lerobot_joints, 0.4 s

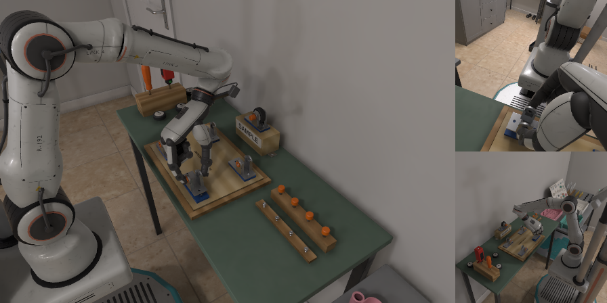R joints -9 14 104 -57 131 151, 418 -27 89, -3 -35 -94, -100 4 2, 22, tips 21 35 176, 22 94 178, 10 64 89, -15 61 80, -31 59 72. Torso joints 356. Base. Camera 185 -621 665, 39 68 -62, 85 -52 -3
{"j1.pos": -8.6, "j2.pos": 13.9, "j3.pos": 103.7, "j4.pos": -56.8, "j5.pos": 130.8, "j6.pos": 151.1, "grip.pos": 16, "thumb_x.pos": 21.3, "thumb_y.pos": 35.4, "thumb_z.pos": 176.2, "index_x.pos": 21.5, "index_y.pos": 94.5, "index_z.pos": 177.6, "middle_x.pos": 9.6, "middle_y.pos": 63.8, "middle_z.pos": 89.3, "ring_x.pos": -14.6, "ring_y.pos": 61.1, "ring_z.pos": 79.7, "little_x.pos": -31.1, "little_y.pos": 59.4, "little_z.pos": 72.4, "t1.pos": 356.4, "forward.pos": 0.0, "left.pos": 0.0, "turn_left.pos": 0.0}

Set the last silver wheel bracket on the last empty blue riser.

{"j1.pos": -8.2, "j2.pos": 13.8, "j3.pos": 104.1, "j4.pos": -55.1, "j5.pos": 128.4, "j6.pos": 151.9, "grip.pos": 5, "thumb_x.pos": 23.3, "thumb_y.pos": 59.9, "thumb_z.pos": 169.5, "index_x.pos": 24.9, "index_y.pos": 71.5, "index_z.pos": 170.7, "middle_x.pos": 9.6, "middle_y.pos": 63.8, "middle_z.pos": 89.2, "ring_x.pos": -14.9, "ring_y.pos": 61.6, "ring_z.pos": 79.3, "little_x.pos": -30.1, "little_y.pos": 58.8, "little_z.pos": 72.3, "t1.pos": 356.4, "forward.pos": 0.0, "left.pos": 0.0, "turn_left.pos": 0.0}
